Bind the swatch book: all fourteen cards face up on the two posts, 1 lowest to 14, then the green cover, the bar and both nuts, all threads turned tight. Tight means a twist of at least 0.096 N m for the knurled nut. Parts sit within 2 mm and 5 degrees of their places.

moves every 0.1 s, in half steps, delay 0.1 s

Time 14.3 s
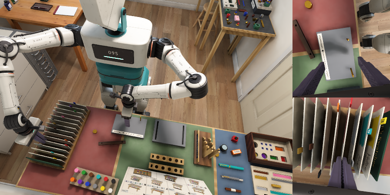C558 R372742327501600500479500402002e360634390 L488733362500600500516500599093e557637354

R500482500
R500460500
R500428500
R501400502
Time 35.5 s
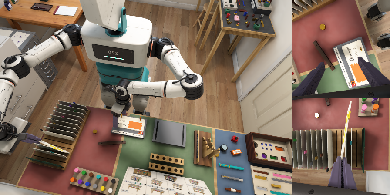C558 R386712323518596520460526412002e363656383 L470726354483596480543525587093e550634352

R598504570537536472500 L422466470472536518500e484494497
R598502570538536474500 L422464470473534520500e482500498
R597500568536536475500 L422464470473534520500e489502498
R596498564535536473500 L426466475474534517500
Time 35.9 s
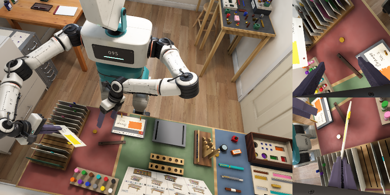C558 R407712338542583537447556436002e360663386 L452718347463587468558549565093e546633352

R590500558534532476500 L433468478478530516500
R567498542525524481500e481524525 L452476483483522512500
R543498526515516488500 L473486490490514508500
R521500512508508493500 L488494496495506504500
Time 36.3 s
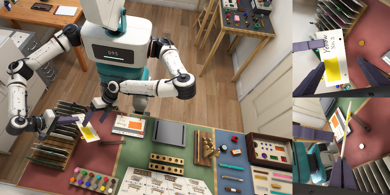C558 R424712349562566542446575461002e356669391 L440712343448578465564563544093e544635351

R506502504503504497500
R500502500
L500500500
L500502500
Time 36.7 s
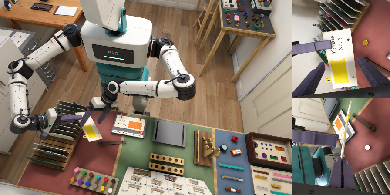C558 R425712350564564542446577465002e355670392 L439712342446577464564564542093e544635351

L494508496
L489514493
L487518492501500502500
L489516493503498501460
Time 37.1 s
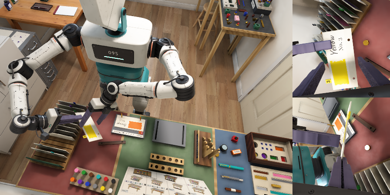C558 R425712350564564542446577465002e355670392 L437714341446577465564564542093e542637350

L494510496500498500460
L497502499500500500460
hold
L500500500
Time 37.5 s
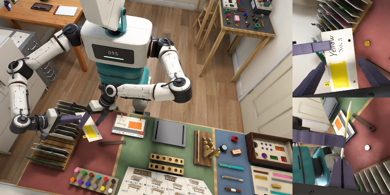C558 R425712350564564542446577465002e355670392 L436716341446577465563564543089e541638350

L500500500500500500460
R500500500500500500518 L500500500500500500490
L500500500500500500490
L500500500500500500490
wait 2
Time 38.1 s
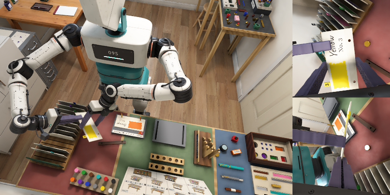C558 R425712350564564542446577465008e355670392 L436716341446577465563564543079e541638350

hold
R497496499
R483482489
R465468478498498501500
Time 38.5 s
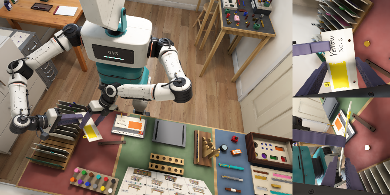C558 R425711350564564542446577465020e356669392 L436716341446577465563564543079e541638350

R452468483495494504500 L512504504504496499500
R448482497488488508500 L527510510509488495500
R446508521479480513500 L549518519515478488500e510486503
R445532544471472521490 L570526527522470484500e510486505
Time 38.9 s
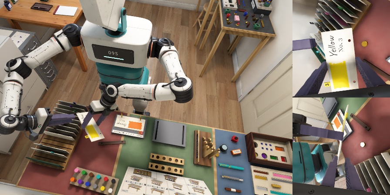C558 R414706348558570542446572456020e354665393 L440717342450580465562560550079e543637350

R444542553468468524500 L584532530527464480500e518490504
R444544553466466524500 L592536534531462479500e521494506
R444544551466464524500 L593536536531462479500
R442544552466466524500 L591534536531460479500
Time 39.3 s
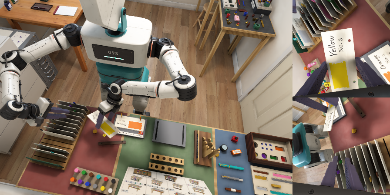C558 R402716359535588533450547428020e344663406 L459724349471592473552539576079e548636351

R444544551466466524500 L591532538531460479500
R444542551467466522500 L590532539529462479500
R447538548469466521500 L583534537527464480500e529508505
R452534544471470521500 L572532532524470483500
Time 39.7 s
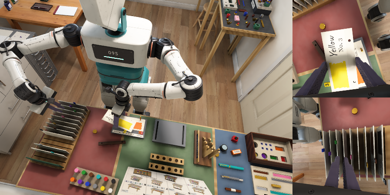C558 R389725370512598514466517408010e337662424 L479732358491599489529513595079e554639353

R465526533478478516500 L550528521517480488500
R477516520487486511500 L527524512510488492500
R488508508 L512516504
R496502501498498501500
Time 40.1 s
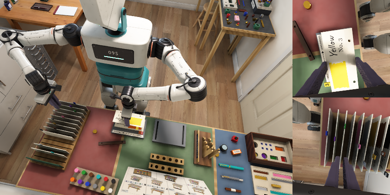C558 R382730376501600500479500402010e335661434 L488737362500600500517500599079e557641353

hold
hold
R500512500 L497504499
R500524500 L498510501500498500500
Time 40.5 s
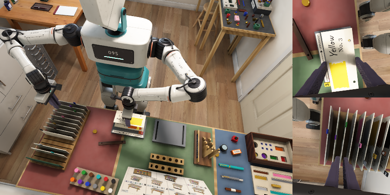C558 R382730376500600499480499402010e335661435 L488738362500600500516500599079e557642353

R500538500 L500516500
R500548500 L500518500
R500544500503500501500 L500514500
R500530500 L500510500
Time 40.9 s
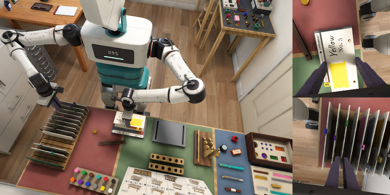C558 R382739376500600500480500402010e335663434 L488741362500600500515500599079e556644352

R500514500
hold
hold
hold
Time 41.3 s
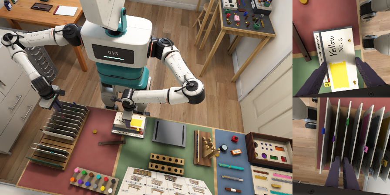C558 R382742376500600501480500402010e335664434 L488742362500600500515500599079e556644352

R500500500500500500490 L500510500
L500520500
L500534500
L500542500
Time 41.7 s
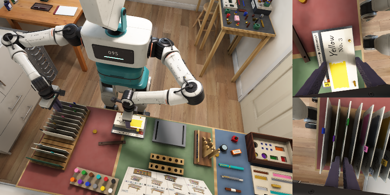C558 R382742376500600500480500402002e335664434 L488746362500600500515500599079e555647351

L500536500
L500524500498500501514
L500512500
L500504500
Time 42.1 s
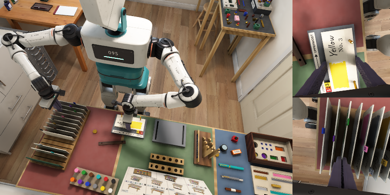C558 R382742376500600501480500402002e335664434 L488752362500600499515501599082e554651351

hold
hold
hold
R500480500 L500484500e503482501
R500456500 L500464500
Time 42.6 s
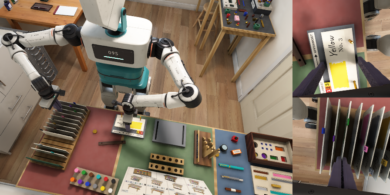C558 R382740376500600501480501402002e335663434 L488751362500600500515500599093e554649351

R500424500 L497436499500502500500
R502398499 L492418496499504503500
R509392495503504497500 L480422490493510504500
R520406489510508492500e503478461 L463436485486518509500
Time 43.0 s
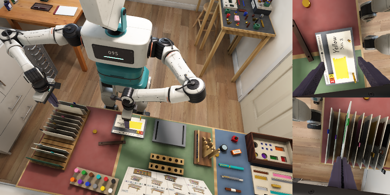C558 R383720376501600501479501402002e335659433 L486735361498600497519503598093e557640353

R537442479521518487500e511486433 L445450476481526513500
R555474469528528482500e518504418 L433458472475532515500
R567494462533532478500 L428462470474536517500
R572502458534534476500 L426460470472536518500e481480500
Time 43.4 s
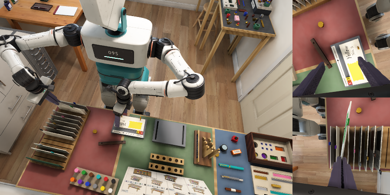C558 R393712370515597519463523410002e339659416 L472725355484597482540523589093e552635353

R574504458534536476500 L427460472472536518500e481482500
R572502456534536476500 L425460473472536518500
R574500456534536476500 L425458473473534520500
R574502456534536476500 L428460474475534519500
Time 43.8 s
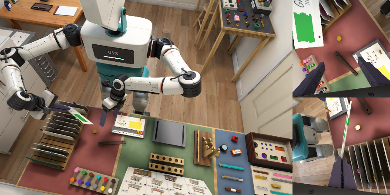C558 R408712361537586535449550430002e345662404 L458717350468590470555544571093e549633353

R571500454532534476500 L427470472476534517500
R563498457531532479500 L426482470477530514500e480510492
R548498467522524484500 L441492476483522512500e481510494
R531500479513516489500 L463498485490514508500
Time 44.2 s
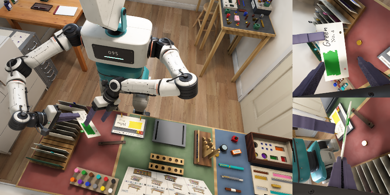C558 R424712351561567543446574461002e355669392 L441712343449578465564562545093e545634351

R516500490 L483500493495506504500
hold
R500498500500502500500
hold
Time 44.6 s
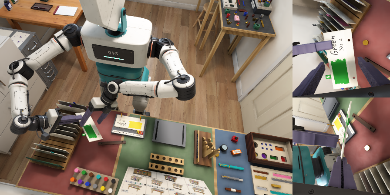C558 R426712350564564542446577465002e356670392 L439712342446577465564564542093e544635351

hold
L497508497
L491516492501500502500
L487518492
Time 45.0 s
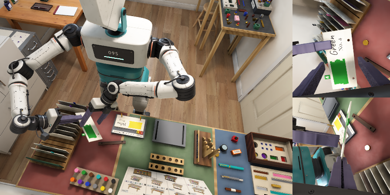C558 R426712350564564542446577465002e356670392 L438713341446576465564564542093e543637350

L489518493500500500460
L494510496500500500460
L497504499500500500460
R500500500 L500500500500500500460
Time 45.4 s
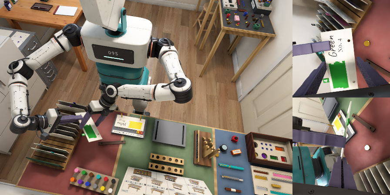C558 R426712350564564542446577465002e356670392 L436716340446576465564565542079e542639350

L502500499500500500490
L500500500500500500490
R500500500500500500518 L500500500500500500490
hold
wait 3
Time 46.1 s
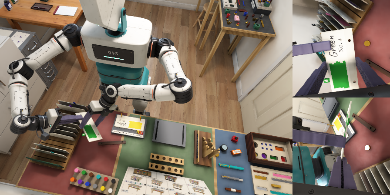C558 R426712350564564542446577465020e356670392 L436716340446576465563565542079e542639350

L500500500
R495496498
R481482488
R464468476498498501500 L503500501
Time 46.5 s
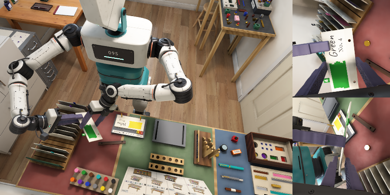C558 R424710349564564542446577465020e356669391 L436716340446576465564565542079e542639350

R451470468493494504500 L512504504503494497500
R441484465488488508500 L527510510509488495500
R435510463479478513500 L549518519518478490500
R429532459471470521490 L572528526524470483500
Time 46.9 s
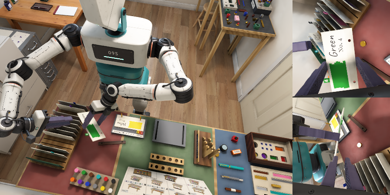C558 R411707341556572541446570453020e359665387 L442718343452581466562559553079e543639350

R426542456466466524500 L585532532527464480500e516488505
R421546455466466524500 L590534535529462479500e521486506
R421546453464466525500 L591534536531460479500
R420544451464466525500 L591534536531460479500
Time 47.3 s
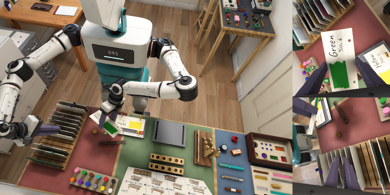C558 R394717331533589532452545425010e362661384 L462725350474593474549536579079e548637351

R422544451464466525500 L591532538531462479500
R423542448464466525500 L589532537529462479500
R426538449466466524500 L582532535527464480500
R431534454469468521500 L571532533524468483500e527510505
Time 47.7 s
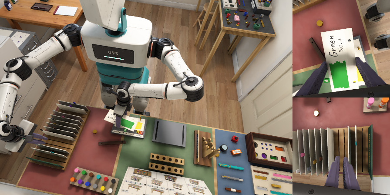C558 R377726320509599512469515406010e360660386 L481732359493599491527510596079e555640353

R448526467476478517500 L548530524517478488500
R468516479484486510500 L527524512510488492500
R485508488491494505500 L512514504
hold
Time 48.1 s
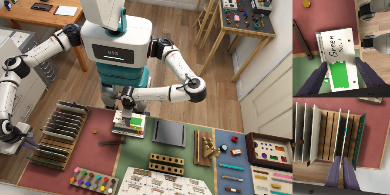C558 R369730315500600500480500402010e357661389 L488738362500600500516500599079e557642353

R500500500500500500500
hold
hold
R499510503 L499506498
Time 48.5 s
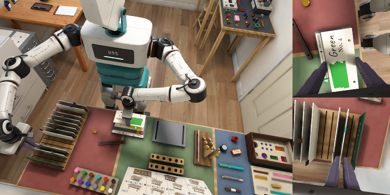C558 R369730315500600500480500402010e357661389 L488738362500600500516500599079e557642353

R499522504 L499512498
R499538503 L500516500
R498548501 L500518500
R500544500 L500516500
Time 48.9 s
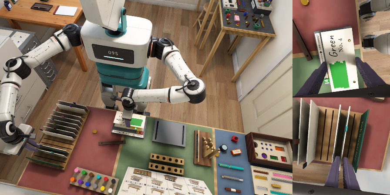C558 R369736315500600500480500402010e357663389 L488740362500600500516500599079e557643353

R500532500 L500512500
R500516500
R500504500
hold
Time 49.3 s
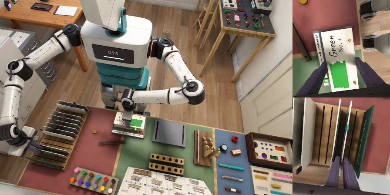C558 R369742315500600500480500402010e358667389 L488743362500600500516500599079e557645352

hold
R500500500500500500490 L500518500
L500536500
L500542500
L500538500501500502514
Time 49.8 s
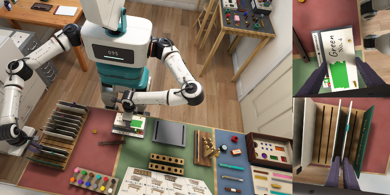C558 R369742315500600500480500402010e357667389 L488746362500600500516500599079e556648352

L498522501
L500506500
hold
hold
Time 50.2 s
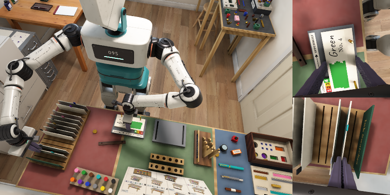C558 R369742315500600500480500402002e358667389 L488752362499600500516500599093e555651351

hold
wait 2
L500500500499500498500
L497500499499500496460
L497500499499500498460
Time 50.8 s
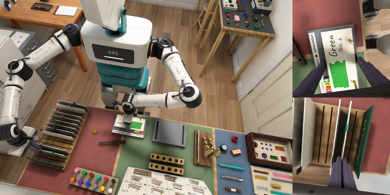C558 R369742315500600500480500402002e358667389 L488752362501600500516500599093e554651351

L500500500500500500460
L500500500500500500460
L500500500500500500490
R500500500500500500500 L500500500500500500490
L500500500500500500490
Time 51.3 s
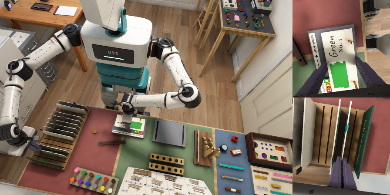C558 R369742315500600500480500402002e357667389 L488752362501600500516500599079e554651351

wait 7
L500500500501500502500
hold
L500498500501500502500
L500494500
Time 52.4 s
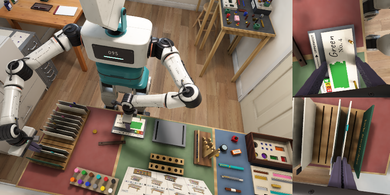C558 R369742315500600500480500402002e357667389 L488751362500600500516500599079e555651351

L500490500
L500482500e503480501
L500476500
L500474500
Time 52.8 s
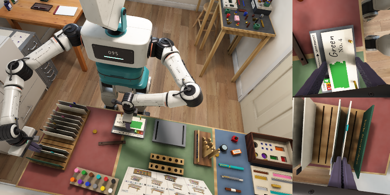C558 R369742315500600500480500402002e358666389 L488748362499600500516500599079e555648351

L500474500
L500474500
L500476500
L500480500
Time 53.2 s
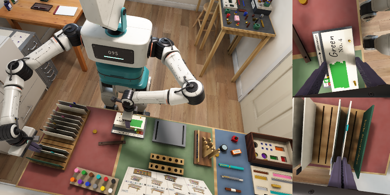C558 R369742315500600500480500402002e358666389 L488743362499600500516500599079e556645352

L500486500
hold
L500498500
hold
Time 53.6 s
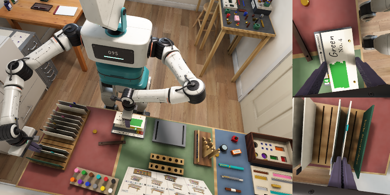C558 R369742315500600500480500402002e358666389 L488740362500600500516500599079e557644352

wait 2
L500500500499500498500
L500506500
L498512501
hold
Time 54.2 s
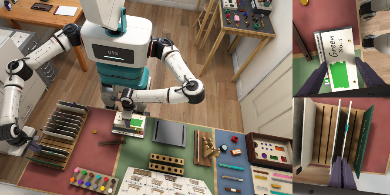C558 R369742315500600500480500402002e358666389 L488742362500600500516500599079e556644352

L500504500
hold
hold
L500518500
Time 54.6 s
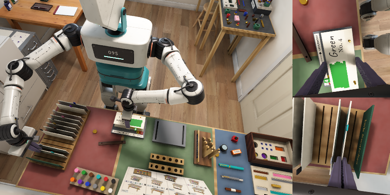C558 R369742315500600500480500402002e358666389 L488742362500600500516500599079e556645352

L500536500
L500544500
L500540500500500500514
L500524500
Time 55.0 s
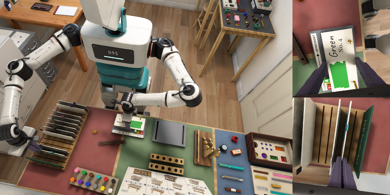C558 R369742315500600500480500402002e358666389 L488751362501600500516500599079e554650351

hold
hold
hold
hold
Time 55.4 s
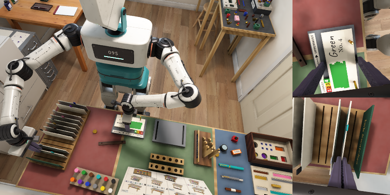C558 R369742315500600500480500402002e358666389 L488752362500600500516500599093e554651351

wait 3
L500500500498500501460
L500500500498500501460
L502500499500500500460
hold
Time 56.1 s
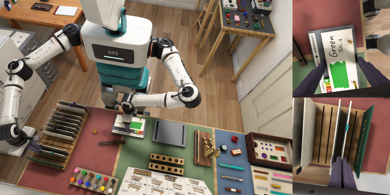C558 R369742315500600500480500402002e358666389 L488752362500600499516501599092e554651351

L500500500500500500460
L500500500500500500490
L500500500500500500490
L500500500500500500490
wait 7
L500500500501500502500
hold
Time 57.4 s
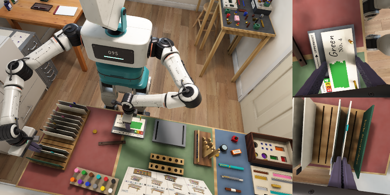C558 R369742315500600500480500402002e358666389 L488752362500600500516500599079e554651351

hold
L500500500501500502500
L500496500
L500490500
L498482501
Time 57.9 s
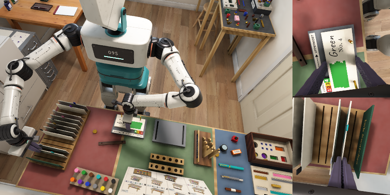C558 R369742315500600500480500402002e358666389 L488751362499600500516500599079e555651351

L498476501
L500472500e501480504
Re500494500 L500474500e506478504
L500474500e501482504
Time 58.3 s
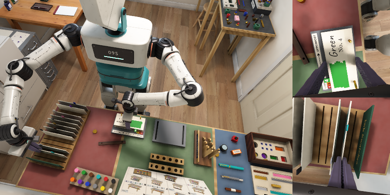C558 R369742315500600500480500402002e357666389 L488746362499600500516500599079e556646352

L500476500
L500480500
L500486500
L500492500
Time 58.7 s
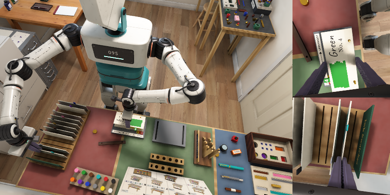C558 R369742315500600500480500402002e357666389 L488741362499600500516500599079e557644353

hold
hold
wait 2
L500502500501500497500
L500506500
